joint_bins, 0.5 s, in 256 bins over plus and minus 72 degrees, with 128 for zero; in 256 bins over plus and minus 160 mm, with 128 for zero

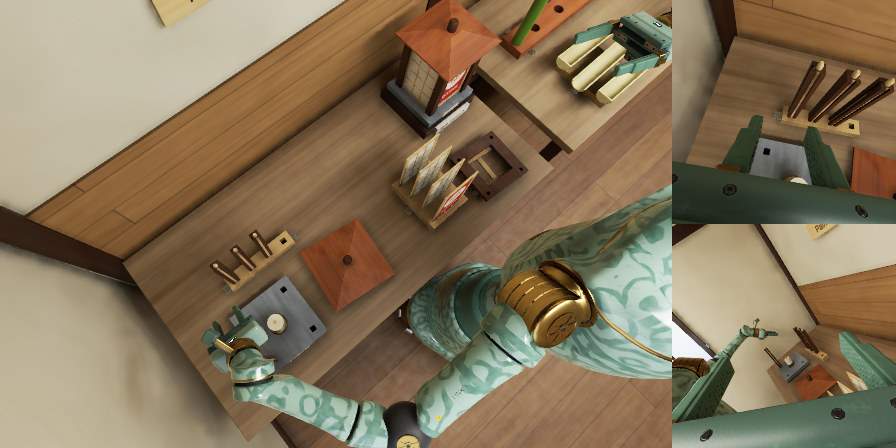R joints 46 52 -18 123 -75 61 -26, 393 -124 568, 15 99 -7, 92 -17 -35, 110. L joints -40 58 59 75 -107 64 -53, 294 762 275, 70 15 -69, 22 -97 1, 44. Torso joints 448. Base. Camera 132 575 1215, 26 -13 -96, -44 -90 1

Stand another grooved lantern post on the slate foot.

128 128 128 128 128 128 128 255 143 134 97 145 111 108 171 101 128 128 128 128
